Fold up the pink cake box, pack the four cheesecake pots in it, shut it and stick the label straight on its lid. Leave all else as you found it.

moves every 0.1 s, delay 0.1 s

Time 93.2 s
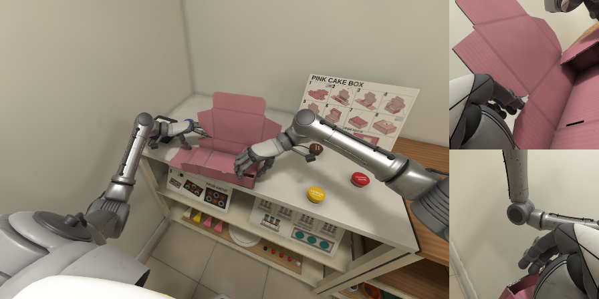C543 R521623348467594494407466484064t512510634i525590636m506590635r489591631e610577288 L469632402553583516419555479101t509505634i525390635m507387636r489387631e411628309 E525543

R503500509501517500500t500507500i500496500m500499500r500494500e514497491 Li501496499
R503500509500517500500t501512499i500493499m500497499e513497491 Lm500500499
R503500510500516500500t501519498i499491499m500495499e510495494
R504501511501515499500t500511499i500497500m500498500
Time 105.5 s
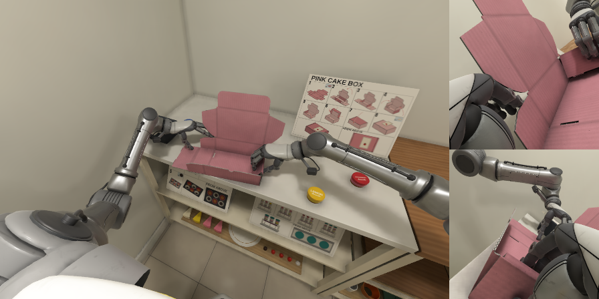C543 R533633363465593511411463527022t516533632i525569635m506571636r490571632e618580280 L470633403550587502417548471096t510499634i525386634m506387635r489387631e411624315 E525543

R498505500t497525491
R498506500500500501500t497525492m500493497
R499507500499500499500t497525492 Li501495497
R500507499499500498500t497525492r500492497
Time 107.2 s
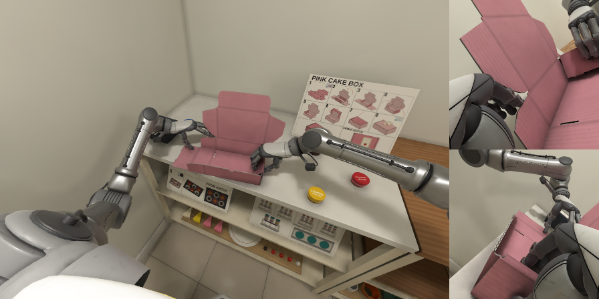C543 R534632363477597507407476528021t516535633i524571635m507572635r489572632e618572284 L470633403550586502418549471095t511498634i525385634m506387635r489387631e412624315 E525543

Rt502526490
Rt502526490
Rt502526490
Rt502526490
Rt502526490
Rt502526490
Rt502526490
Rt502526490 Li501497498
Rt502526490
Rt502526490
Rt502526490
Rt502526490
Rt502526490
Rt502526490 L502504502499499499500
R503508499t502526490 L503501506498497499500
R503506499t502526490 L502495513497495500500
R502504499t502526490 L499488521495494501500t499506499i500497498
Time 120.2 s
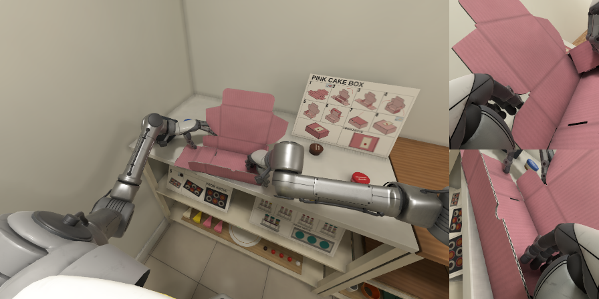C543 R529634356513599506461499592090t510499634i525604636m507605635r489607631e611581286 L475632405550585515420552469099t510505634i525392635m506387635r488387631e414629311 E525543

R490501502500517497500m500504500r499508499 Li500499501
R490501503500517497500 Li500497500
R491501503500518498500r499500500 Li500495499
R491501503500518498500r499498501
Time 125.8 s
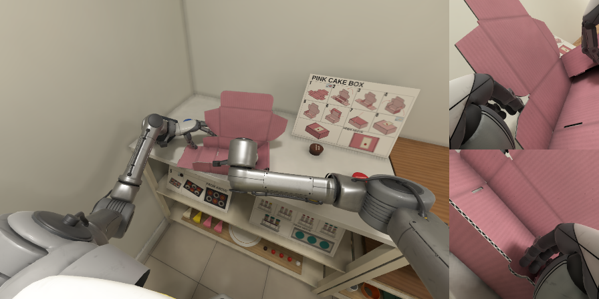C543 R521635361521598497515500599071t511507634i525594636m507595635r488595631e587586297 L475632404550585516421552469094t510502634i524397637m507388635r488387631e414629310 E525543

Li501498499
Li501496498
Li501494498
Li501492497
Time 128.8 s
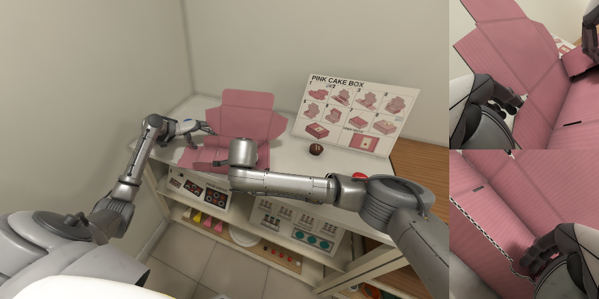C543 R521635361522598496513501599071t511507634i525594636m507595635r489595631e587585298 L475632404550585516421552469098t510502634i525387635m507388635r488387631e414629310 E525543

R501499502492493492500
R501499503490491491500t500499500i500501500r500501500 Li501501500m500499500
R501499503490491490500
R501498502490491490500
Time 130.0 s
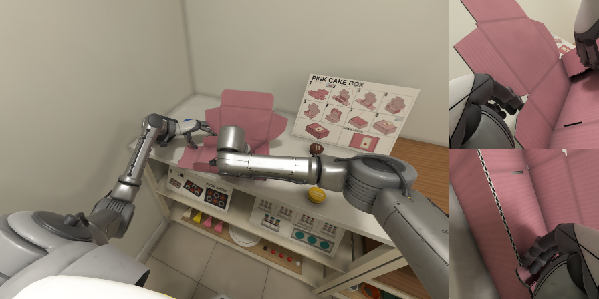C543 R523636363548585481494525597063t512513634i524593635m507592635r489595631e577576304 L475632404550585515421552468095t510502634i524394636m507387635r488387631e415629310 E525543

R501502501t499494500i501501500m500499500 Li501504501
R501501502t498490500i501505500m500501501r500495500
R501501502t498489500i501507500r500496500 Li500504501
R500502502t500497500i501506500
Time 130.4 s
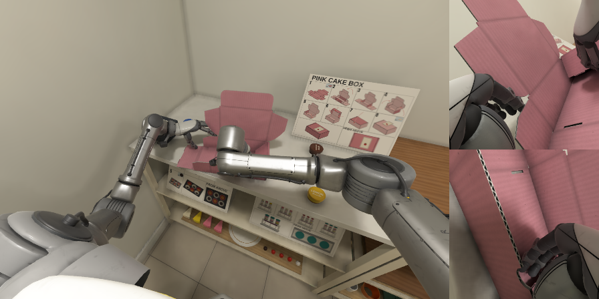C543 R523636363548585480494526596058t512513634i524585635m507589635r489590631e576576304 L475632404550585516421553469094t510502634i525396637m507388635r488387631e415629310 E525543

Ri501507500 Lm500499500
Rt500501500i502509500
Rt500501500
Ri502510500
Ri502510500
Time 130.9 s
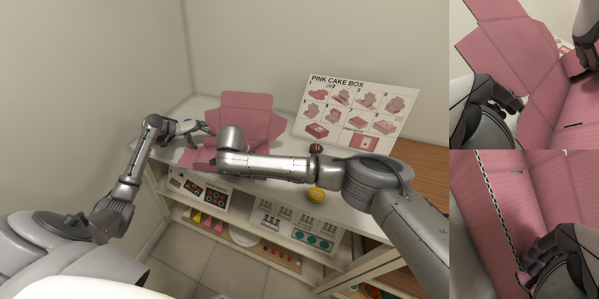C543 R523636364548585480494526596060t512512634i524587635m507589636r489588631e576576304 L475632405550585516421553469094t510502634i524397637m507387635r488387631e415629310 E525543

Ri502510500r499501501
Ri502510501 Li501502500
Ri502510501
R501502500i502511500r500501500 Li501501500
hold
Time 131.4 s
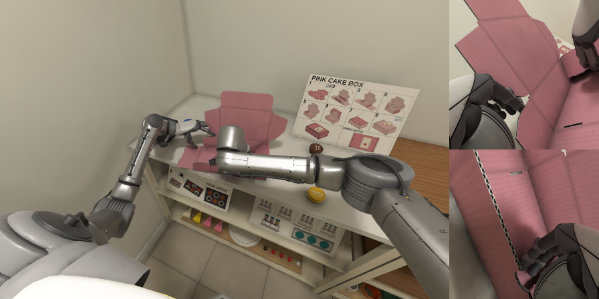C543 R523636364548585480494525597061t512512634i525588635m507589636r488590632e576576304 L475632405550585516421553469094t510502634i525397637m507387635r488387631e415629311 E525543

hold
Ri502511500 Li500502501
Rr501501499
Ri503511500
hold
Rt500501500i502506500m500499500r500499500 Li500501500
Rt500503500i501500500r500498500
R501503501t500508499i500496500m500497499r499497500 Li501500500
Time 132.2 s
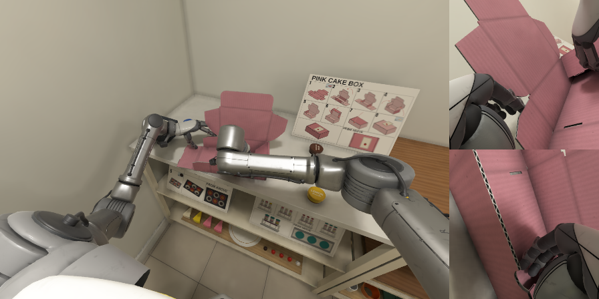C543 R523636364548585481494525597061t512512634i525589635m507589636r489590631e576576304 L475632405550585516421553469094t510502634i524397637m507387635r488387631e415629311 E525543

Rt501514499i500492500m500496499r499493500 Li500501500
R501503500t501518497i499490499m500495499
R501502501t500513498i500494499 Li500501500
R500501502t500510499i500495500m500495500r500496500 Li500499500
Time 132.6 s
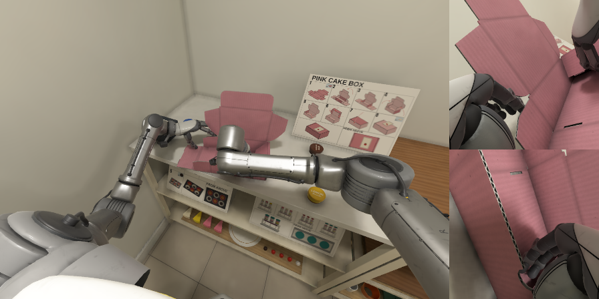C543 R523637364548585480494526596042t514524633i524579635m507584635r488583631e576576304 L475632405550585516421553469094t510502634i524397637m507387635r488387631e415629310 E525543

R500500502t500504500i500498500r500494500e498496501 Li501499500
Rt500502500i500500501r500494500
Rt500501500i500502500
Rt499500500m500501500
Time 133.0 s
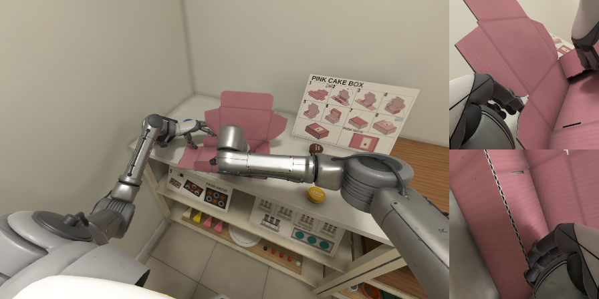C543 R523637365548585480494526596039t514524634i524576635m507580635r488577631e575575304 L475633404550585516421553469094t510501634i524396637m507387635r488387631e415629310 E525543

Rt499499500i501503500
hold
Rt500501500i501501501m500499501r500498500
Rt500501500 Li501500500
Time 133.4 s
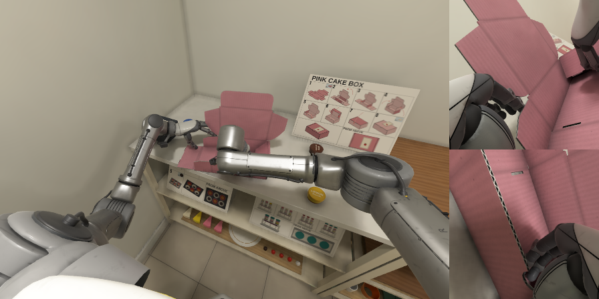C543 R523637365548585480494526596041t514522634i525578635m507581635r488576631e575575304 L475633404550585516421553468094t510501634i524396637m507387635r488387631e415629310 E525543

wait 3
Ri500502500
Li501499500
hold
Rt500501500
Li501499499
hold
R502500500500500502500 Li501499500
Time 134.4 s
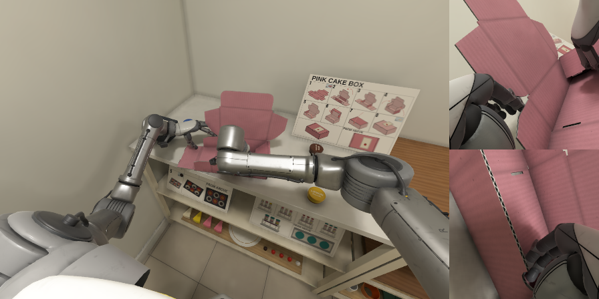C543 R523637365548585480494526596041t514522634i524578635m507580636r488574631e576575304 L475633404550585516421553468094t510501634i524395637m507387635r488387631e415629310 E525543

R504500500500501503500
R506499499500502505500 Li501500500
R506499499499502506500
R507499499499501507500
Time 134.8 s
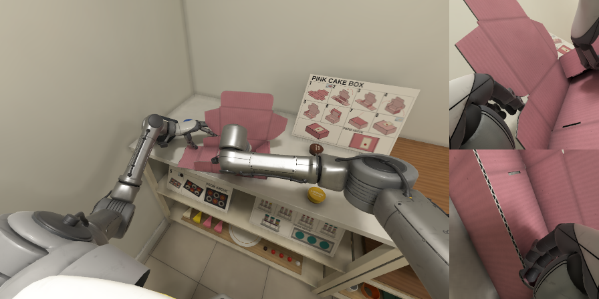C543 R524637365543588479494525597042t514522634i525579635m507580636r488574631e579576303 L475633404550585516421553468095t510501634i525394636m507387635r488387631e415629310 E525543

R507499500499502507500
R507498500500502507500 Li501501500
R507498499500502508500
R508499499499502508500 Li500502501
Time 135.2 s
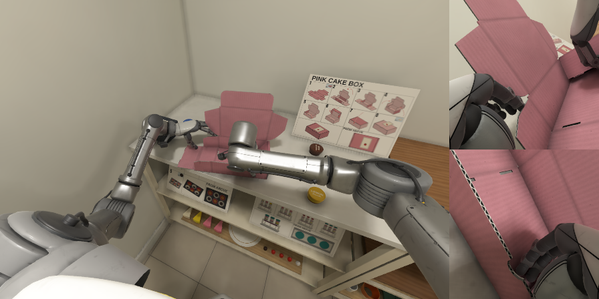C543 R526636365534592478494525597042t514522634i525579635m507580636r488574631e585578300 L475633404550585515421553468094t510501634i525395636m507387635r488387631e415629310 E525543

R507500499499502507500
R505500499500501505500 Li500503501
R503500500500501503500
R502500500
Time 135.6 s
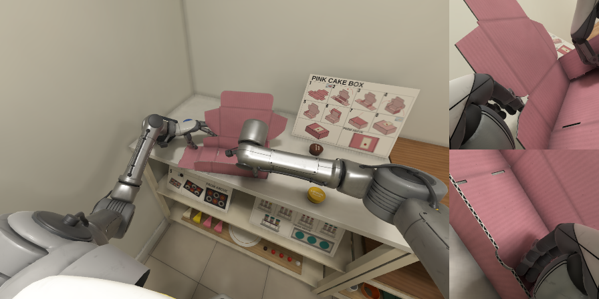C543 R527636364525594477494526596042t514522634i525579635m507580636r488575631e589579299 L475633404550585516421553468094t510501634i524395637m507387635r488387631e414629310 E525543

Li501502500
Li501501500
Li501502500
Li501503501
Li500504501
hold
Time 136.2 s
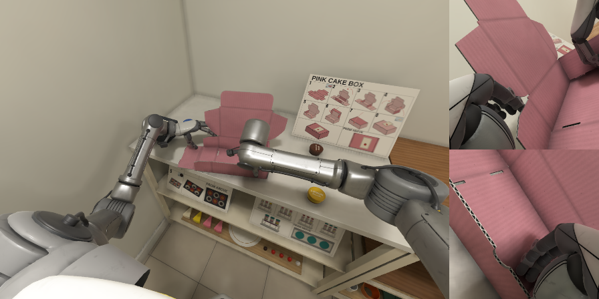C543 R528636364524594476494526596042t514522634i525579635m507580636r488575631e589580299 L475633404551585516421553468094t510501634i524396637m507387635r488387631e414629310 E525543

Li500502500
hold
Li501502501
Li501503501
Li501502500
R502499500 Li501500500
R503499499 Li501500500
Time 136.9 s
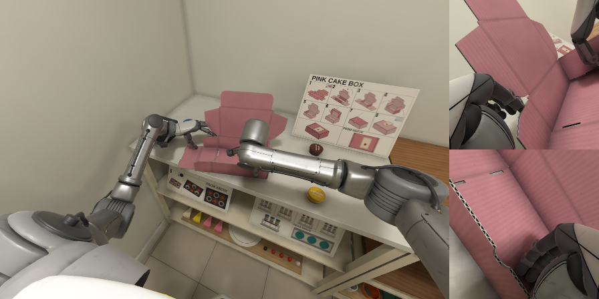C543 R528636364524594476494526596042t514522634i525579635m507580636r488575631e589579299 L475633404551585516421553468094t510501634i524396637m507387635r488387631e414629310 E525543

R504499499 Li501500500
R505499499
R505499499
R505499499 Li500501500
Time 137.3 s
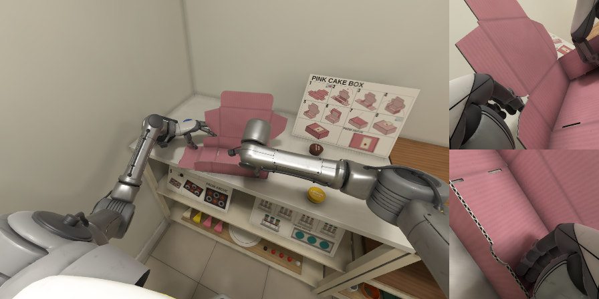C543 R529636364524594477494526596041t514522634i525579635m507580636r489575631e591579298 L475633404550585516421553468094t510501634i525395637m507387635r488387631e414629310 E525543

R505499499 Li500502501
R505499499
R506499499 Li501500500
R505499499 Li501500499
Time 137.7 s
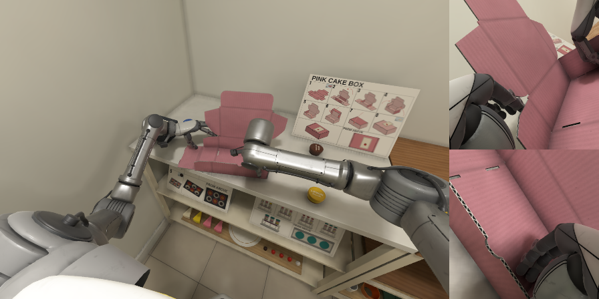C543 R531636364524594477494526596041t514522634i525579635m507580636r489575631e592579297 L475633404551585516421553468094t510501634i524395637m507387635r488387631e415629310 E525543

R505499499t499495500i500506500m500505500r500510500 Li501498499
R505499499 Li501496498
Li502494498
Rt500499500i500501500 Li502493498
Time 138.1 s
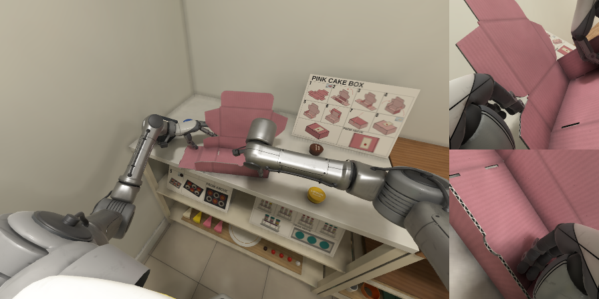C543 R532635364524594477494526596050t513518634i525584635m507584636r490583631e593579297 L475633404551585516421553468093t510501634i524395637m507387635r488387631e415629310 E525543

Rt500499500m500501500r499503501 Li502492497
Rt500499500 Li502491497
Rr498503501 Li502492497
Rr498503500 Li502492497
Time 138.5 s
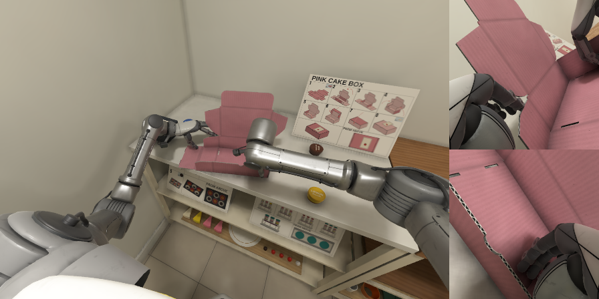C543 R532635364524594477494526596052t513517634i525585635m507585636r489585631e593579297 L475633404551585515421553468095t510500634i525390636m507387635r488387631e415629310 E525543

hold
Li501493498
hold
hold
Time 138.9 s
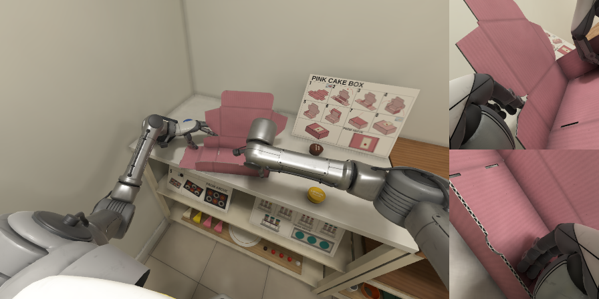C543 R532635364524594477494526596052t513517634i525585635m507585636r488586631e593579297 L475633404551585515421553468097t510499634i525385634m507387635r488387631e415629310 E525543

Li501498499
Li501499500
R501501500 Li501500500
R501502499500500499500 Li501501500
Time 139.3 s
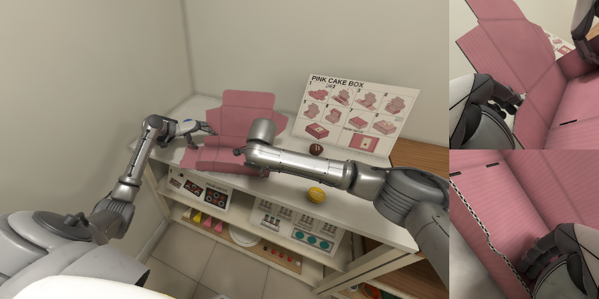C543 R532635364524594477494526596052t513517634i525585635m507585636r488586631e593579297 L475633404551585516421553468098t510499635i525384633m507387635r488387631e415629310 E525543

R501503499500499497500 Li501502501
R501503499500499496500m500499500r500501501
R501504499500499495500t500503500i500499500r500498500 Li501502501
R502504500500499496500t500507499i500496500m500497499r500495500 Li501503500
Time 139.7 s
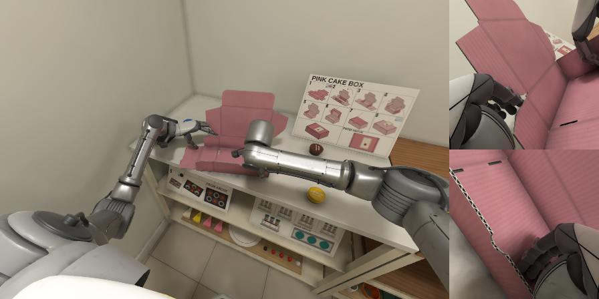C543 R532636364529593477494526596052t513517634i525585635m507585636r489587631e592579298 L475633404551585515421553468097t510499635i525385634m507387635r488387631e415629310 E525543

R502503500500500497500t501513498i500493499m500496499
R502503500t501517497i499490499m500494499r500495500 Li501501500
R502503501t500510499i500494500 Li501502501
Rt498492502i500503501m500500501 Li500504502
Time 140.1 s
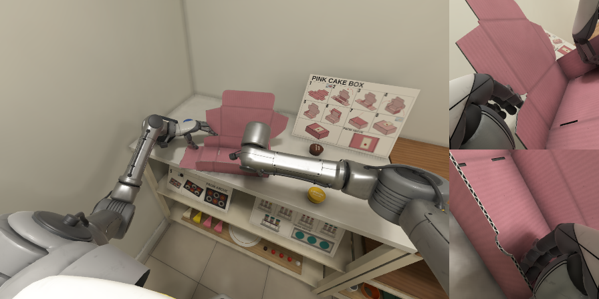C543 R533637364533592478494525596033t515529632i524576634m507579635r489584631e591579298 L475633404551585515421553468095t510499635i525388634m507387635r488387631e415629310 E525543

R502502501t498489502m500502501r499497500 Li500505502
Rt498490501i500505500 Li500505501
R503501500499501502500t500497500i501506501 Li501505501
R503501500499501504500t500501500i501506501r498498500
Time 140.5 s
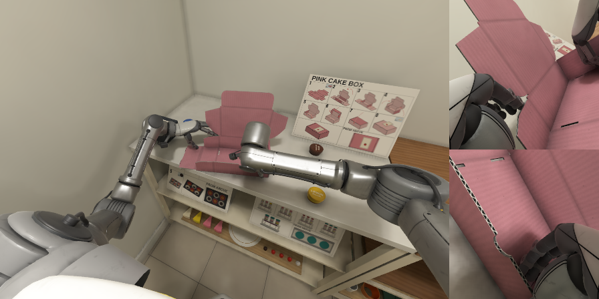C543 R533637365532592478494525597043t513519634i524576635m507580635r490582631e590579299 L475633404551585516421553468094t510499635i524391636m507387635r488387631e415629310 E525543

R504502500499502505500i501506501
R504502500499503506500t500502500i501506501 Li501504501
R504503500499503507500 Li501505501
R505503499499503507500i501505501r498499501e509504495
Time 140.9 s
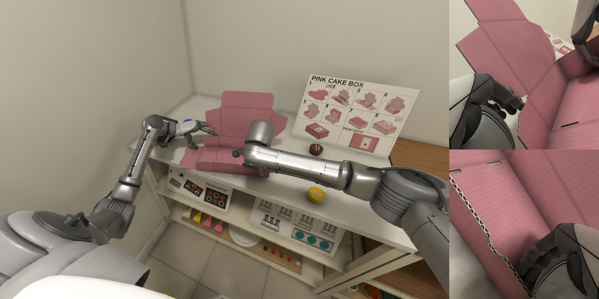C543 R533637365524594477493526596044t514520634i525580635m507580635r489581631e593580297 L476633404551585516421553468094t510499635i524392636m507387635r488387631e415629310 E525543

R505504499499503506500e508502496 Li501506502
R504504500499502505500i501504500e505504496 Li501506502
R504504499 Li501505501
Rt500501499
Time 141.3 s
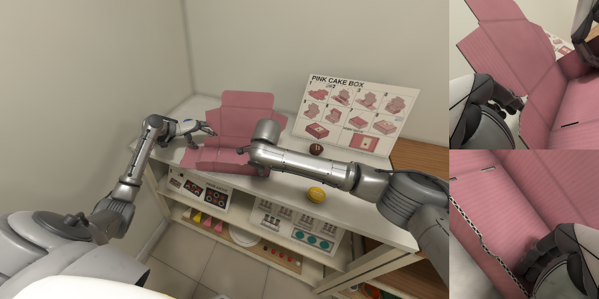C543 R533637365517596477493525597045t514520634i525581636m507580635r489580631e596581296 L476633404551584516422553468093t510499634i524394637m507387635r488387631e415629310 E525543

Rr499500501 Li501501500
Rr499501501
hold
Li501501500
hold
Rt500500501
Ri500502501r498502500 Li501502501
Li501503501
